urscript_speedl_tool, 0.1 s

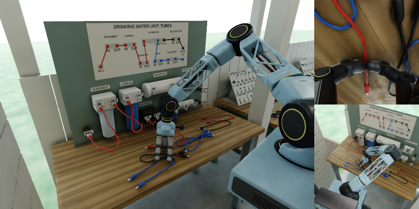R 24 627 838, -8 100 1, -8 0 -100, 0, tips 0 -13 158, 30 126 156, 0 8 160, -30 126 155. Base. Camera 636, -1 39 92, 100 3 0

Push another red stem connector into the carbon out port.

speedl(in_tool([0.007, -0.006, 0.000, 0.00, 0.00, 0.00]), a=5)
rq_move(254)
set_thumb([0.000, 0.000, 0.000])
set_index([0.000, 0.000, 0.000])
set_middle([0.000, 0.000, 0.000])
set_ring([0.000, 0.000, 0.000])
set_base([0.000, 0.000, 0.00])
